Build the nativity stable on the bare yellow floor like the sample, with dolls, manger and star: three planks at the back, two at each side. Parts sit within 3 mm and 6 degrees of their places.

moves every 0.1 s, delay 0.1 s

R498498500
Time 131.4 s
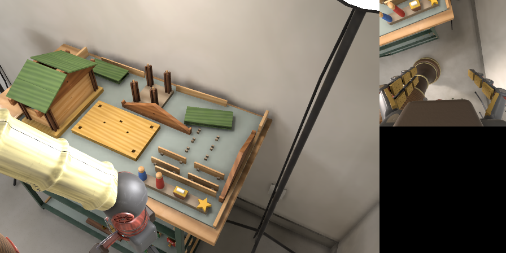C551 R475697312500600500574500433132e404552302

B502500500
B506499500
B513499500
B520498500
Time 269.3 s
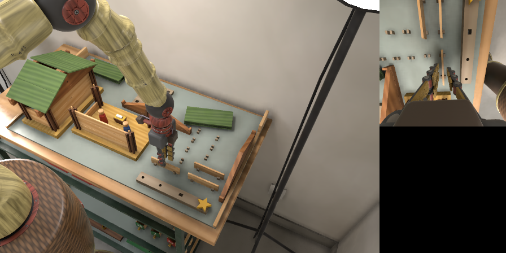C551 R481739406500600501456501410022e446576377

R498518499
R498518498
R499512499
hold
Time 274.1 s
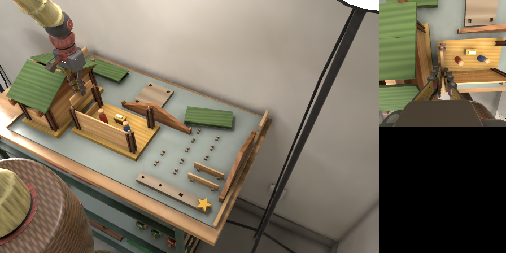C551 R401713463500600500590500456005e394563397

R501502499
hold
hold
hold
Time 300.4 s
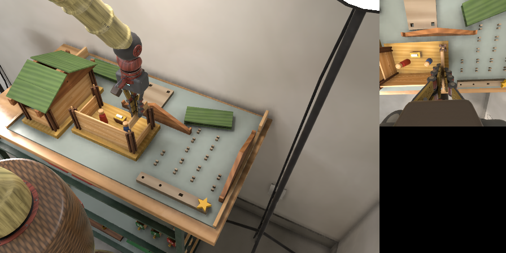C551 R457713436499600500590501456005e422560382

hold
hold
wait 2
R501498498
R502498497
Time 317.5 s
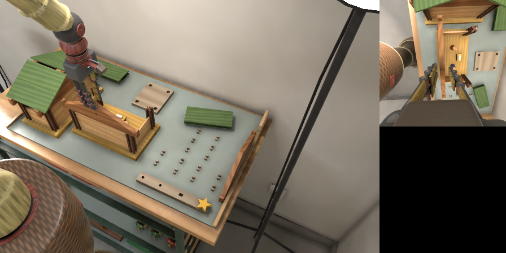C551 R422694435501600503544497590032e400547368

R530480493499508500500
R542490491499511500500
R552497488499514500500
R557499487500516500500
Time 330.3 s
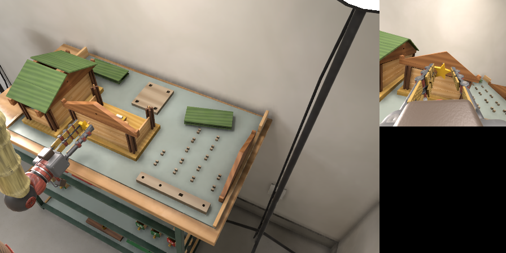C551 R413713416544500590586469458045e384609355

hold
hold
R504496503500500499500
R508493508
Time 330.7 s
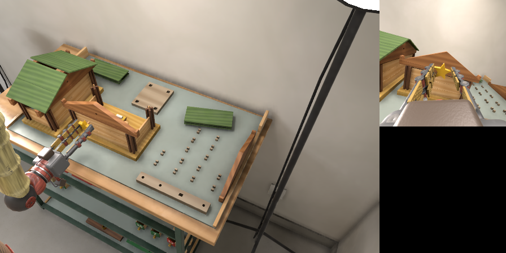C551 R413713416544500590586469458045e384609355

R509494512
R507496512
R505499508
R503498505
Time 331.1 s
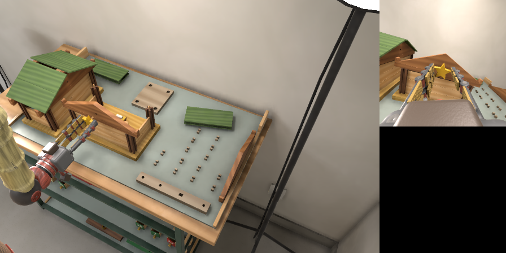C551 R416711421544500590585468458045e384608355

R502498502
hold
hold
R500498499
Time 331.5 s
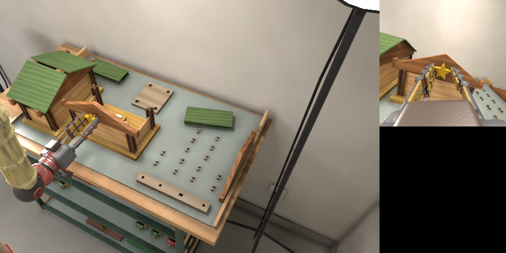C551 R417711423544500590585469458045e385608356

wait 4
R501498497
hold
R501498497
hold
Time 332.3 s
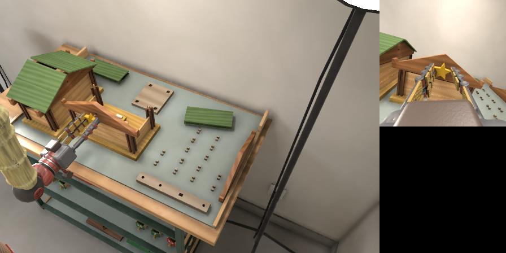C551 R417711423544500590585469458045e385608355

hold
hold
R500498500500501500500
R500498501499501500500
hold
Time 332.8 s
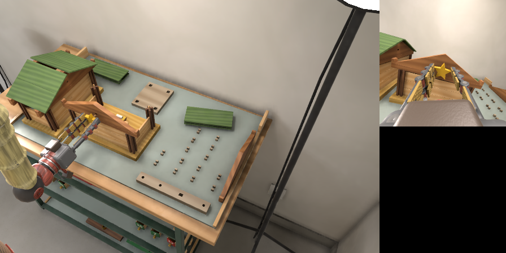C551 R417711423544500590585468458045e385608355

hold
R500498499
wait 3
R500498500
R501498501501499500500
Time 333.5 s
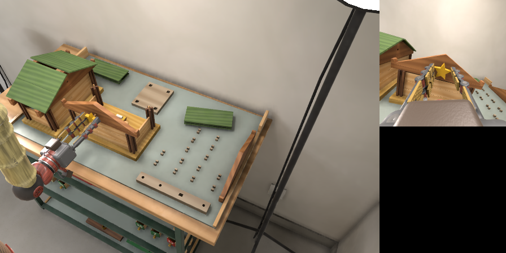C551 R417711423545501590585468458045e384607356

R501498502
R502498502
R502498502
R502498502
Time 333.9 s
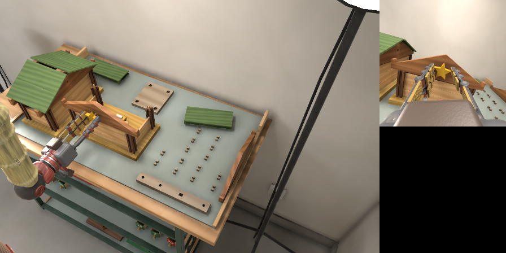C551 R418711425544500590585468458045e385607356

hold
hold
hold
hold
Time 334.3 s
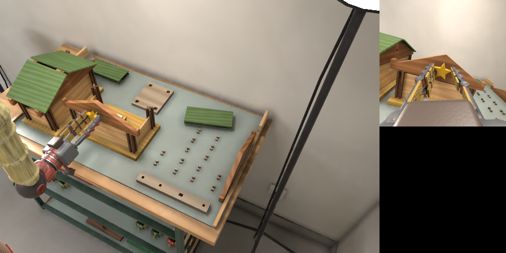C551 R418711426544500590585468458045e385607356

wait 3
R500499498
hold
R500499499
R499498499
hold
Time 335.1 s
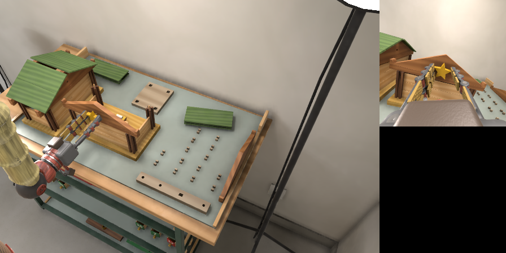C551 R418711426544500590585468458045e385608356

R500497498
hold
R501498499
hold
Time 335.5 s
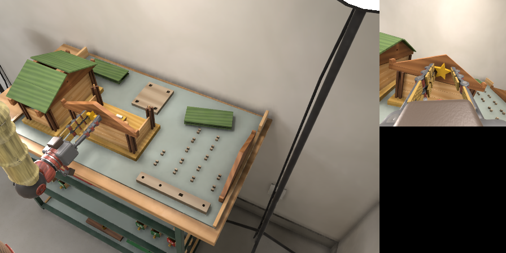C551 R418711426544500590585468459045e385607356

hold
hold
R500498498499500497500
R500498499495500490500
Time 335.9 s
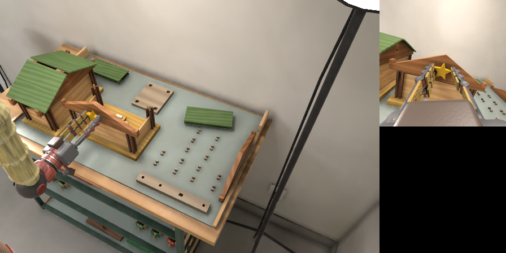C551 R418711426544500590585468459045e385607356

R500498500493500484500
R500498501492500482500
hold
R501498500502500504500
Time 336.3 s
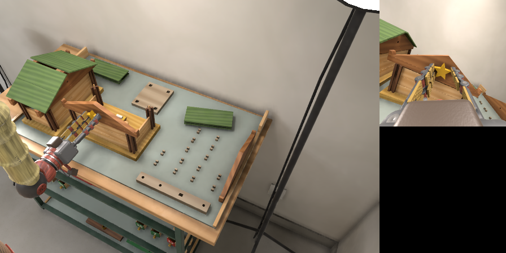C551 R418711426544500590577449462045e385608356

R501499500507500514500
R502499500508500517500
R501499500508500518500
R501498500509500518500
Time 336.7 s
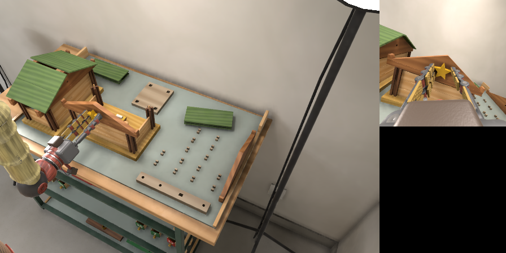C551 R419711427544500590583462459045e385608356

R501498500507500514500
R501498500
R501498500499500498500
R501498500495500490500
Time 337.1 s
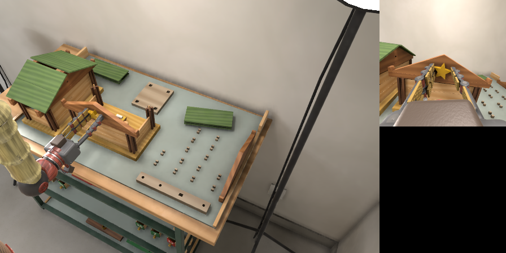C551 R419711428544500590588482457045e385608356

R500498500495500488500
R500498499497500493500
hold
hold
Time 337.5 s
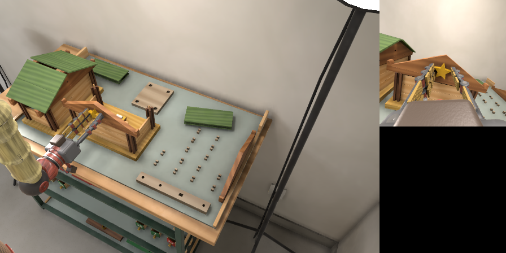C551 R419711428544500590585469458045e385608357

R500498499500500500511
hold
hold
hold
hold
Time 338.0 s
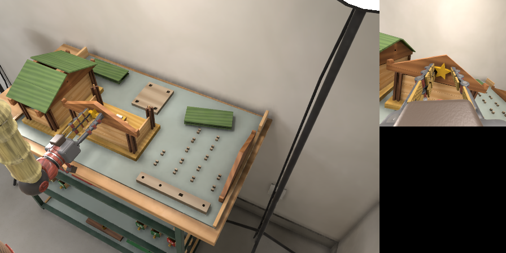C551 R419711428544500590585469458046e385608357

hold
hold
hold
R499498496
R497498492
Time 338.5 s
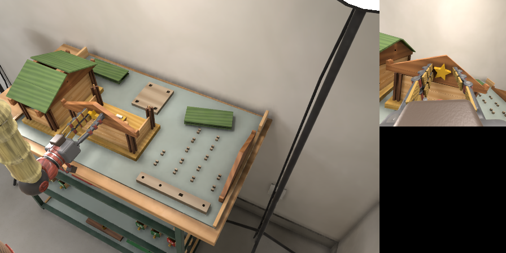C551 R419711428544500590585469458057e385608357

R495498487
R493498483
R491498479
R490498478
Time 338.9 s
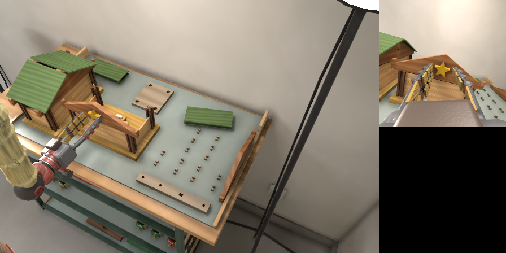C551 R417711423544500590585469459057e385607356

R493496485500500503500
R497494493499500508500
R501489500497501514500
R501488500494502520500
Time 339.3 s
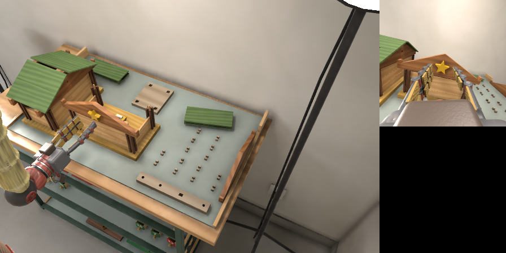C551 R414710418544505590588475459057e384604354

R501484501494503524500
R500485500493504526500
R501485501493506527500
R502486501493507526500
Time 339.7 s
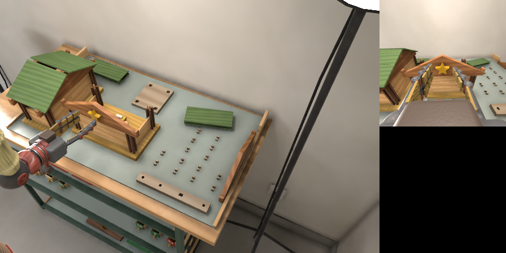C551 R415705419542528586590502456057e380585347

R502486502493508525500
R502487503492509525500
R502488503492511525500
R502489503491512524500
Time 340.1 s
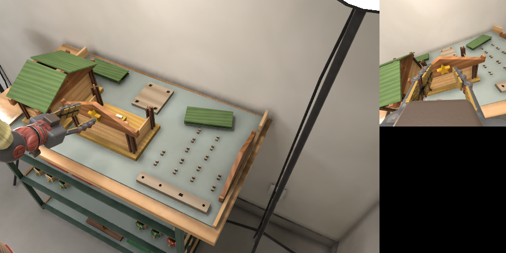C551 R415700420538551577578528444057e376567339

R503490503491513523500
R503489504491513522500
R503490504490514521500
R504491505490516520500
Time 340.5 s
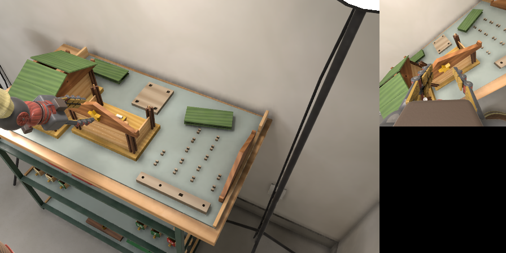C551 R416696422531571563554542427057e373557333

R504492506489517519500
R503493506489517519500
R503493506489518518500
R504494506488519516500
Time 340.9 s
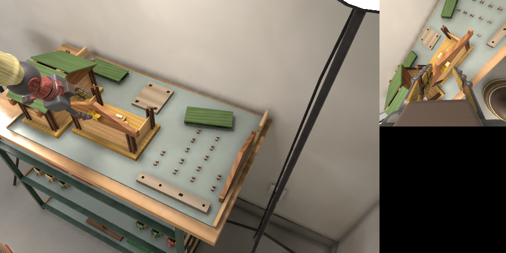C551 R418693425522587545522540411057e373553334

R505495507488520515500
R505495508488520514500
R505496507487520513500
R505496508487519511500
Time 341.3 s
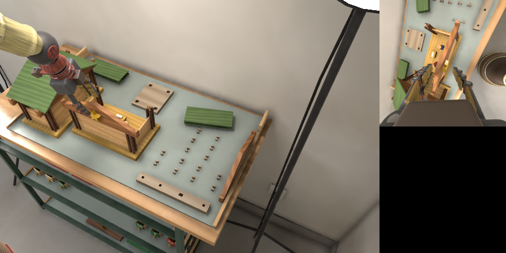C551 R420692429512596524489525404057e377554342

R504497507488517509500
R503498506490515507500
R503498505492512505500
R503497504494509504500
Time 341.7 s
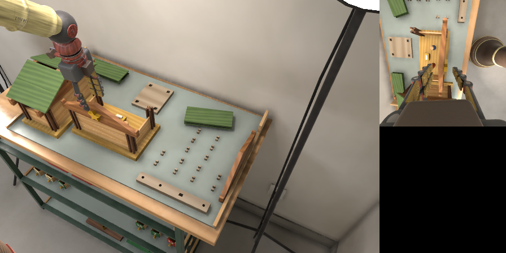C551 R421692433503600505464506407057e382560352

R502498501495506502500
R501498500497504501500
hold
hold
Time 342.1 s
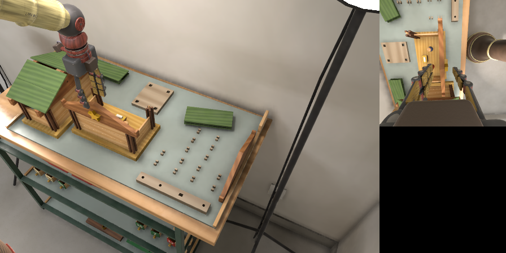C551 R422691434500600499456499410057e384563356

hold
R499504497501501500487
R497511496501501501500
R497519496
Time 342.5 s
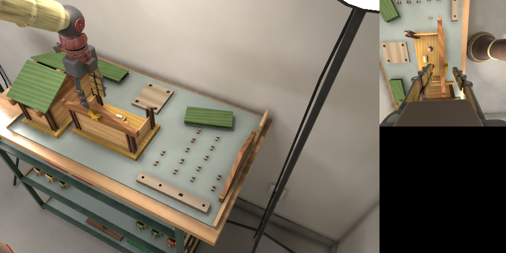C551 R422693434500600499455499411057e384563356

R499523498
R500525498
R500523498
R499518497
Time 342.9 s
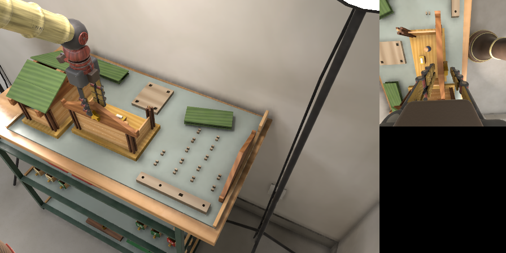C551 R421703433499600499455499411044e386567359

R500511498
R500505498
hold
hold
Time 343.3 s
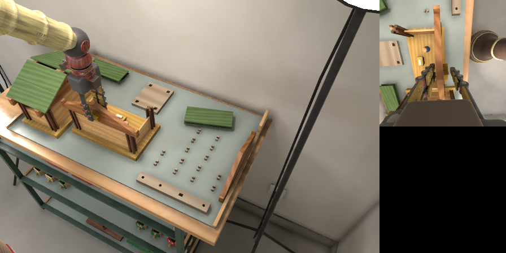C551 R421708433499600500455499411044e387570361

hold
R500498499500501500460
R500498499500501500460
R500498499500500500460
hold
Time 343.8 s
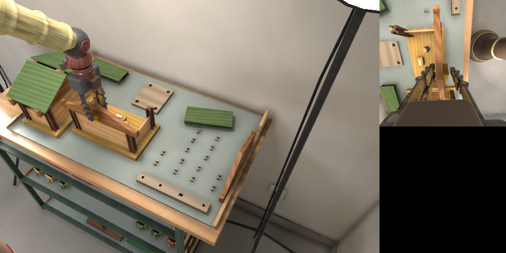C551 R421708433499600500455499411044e387571361

R500498498500500500460
R500498498500500500464
hold
hold
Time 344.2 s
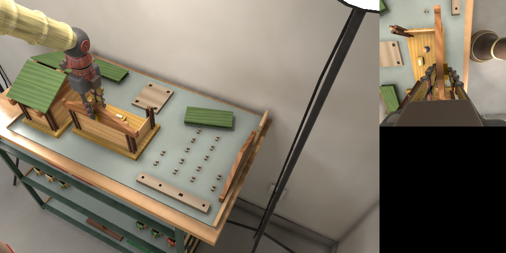C551 R421708433499600499455499411028e387571361

hold
hold
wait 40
R500494498
R500487498
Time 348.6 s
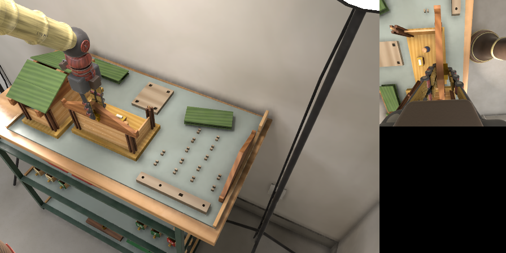C551 R421708433499600499455499411027e387571361

R500474499501500500500
R500459499
R500450499500499500500
R500452499500496500500
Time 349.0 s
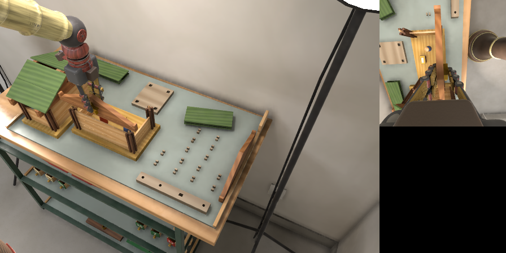C551 R421696433499600500455500411027e385566358

R501463502500491500500
R503475505500485500500
R505487507499478500500
R506494509500473500500
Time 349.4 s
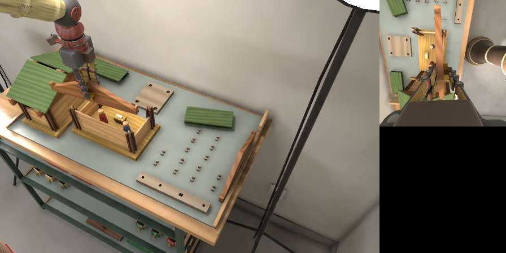C551 R422683435500600500470500405027e383560353

R505497509500471500500
R505497508500470500500
R505497508500470500500
R505496509501470500500
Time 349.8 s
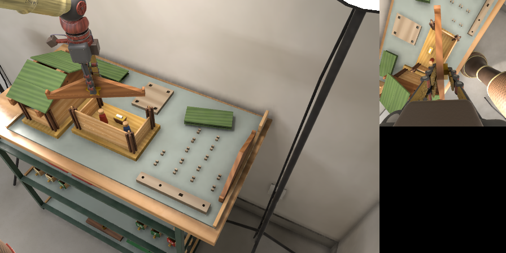C551 R424683439500600499512499401027e384562356

R505497509501470500500
R505497509501469500500
R506497509500469500500
R506498509500470500500
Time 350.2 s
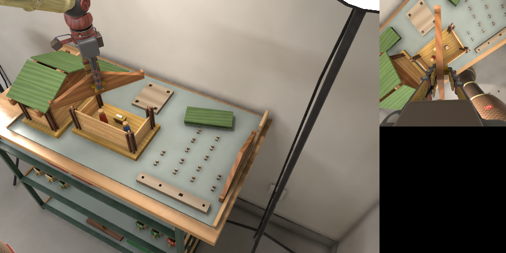C551 R426682444500600500553500415027e385565359

R505498509500470500500
R505497509500470500500
R505496509500470500500
R506496509501470500500
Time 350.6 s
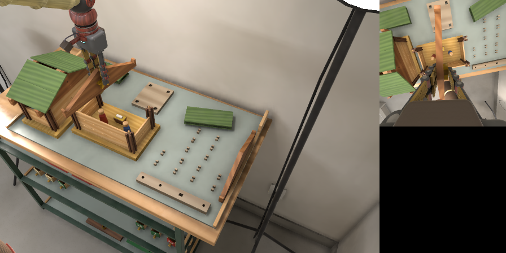C551 R428682448500600499584499446027e386568362

R505498509501469501500
R506497509500469500500
R506498509500470500500
R505497509500470500500
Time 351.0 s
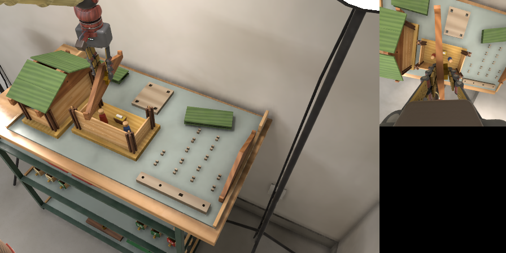C551 R430682452500600499598500482027e388571365

R505497509500470500500
R505497509501470500500
R505497509501470500500
R506497508500469500500
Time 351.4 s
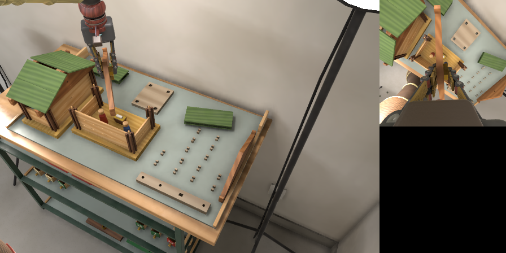C551 R433682457500600500595500530027e389575368

R506496509500469500500
R505498508500470501500
R505497509500472500500
R504497507500474500500
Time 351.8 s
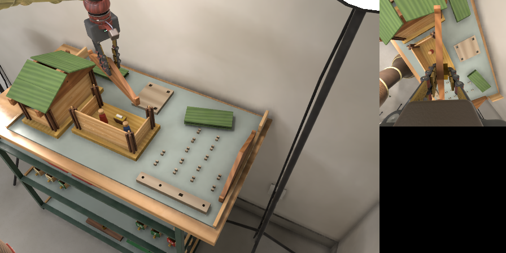C551 R435681461500600499577500564027e391579371

R503500506500477500500
R503506504501482500500
R502516502501487500500
R502528501500492500500
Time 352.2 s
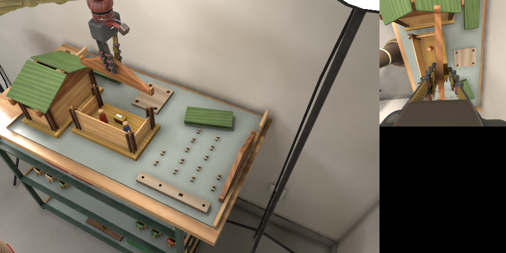C551 R437684465501600499550500587027e392583374

R501535499500496500500
R500536499
R499527498
R499517497
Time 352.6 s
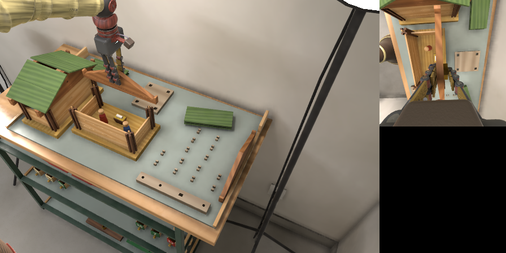C551 R437698466501600499545500589027e394589377

R500507497
R500501498
hold
hold
